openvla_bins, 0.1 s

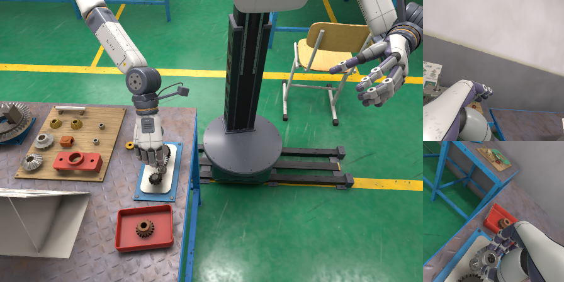R -154 44 848, 0 62 78, 9 78 -62, 24, tips 16 28 124, 22 67 126, 3 66 125, -12 60 121, -28 63 110. L 266 -121 563, -87 45 20, -6 -50 86, 96, tips 15 12 123, 21 -106 124, 4 -106 125, -13 -107 122, -28 -104 102. Base. Camera 1547, 0 -63 -78

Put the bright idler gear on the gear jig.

128 131 131 128 128 128 23 128 128 128 128 128 128 128 128 128 128 128 128 128 128 128 128 128 128 128 128 128 255 128 128 128 128 128 128 128 128 128 128 128 128 128 128 128 128 128 128
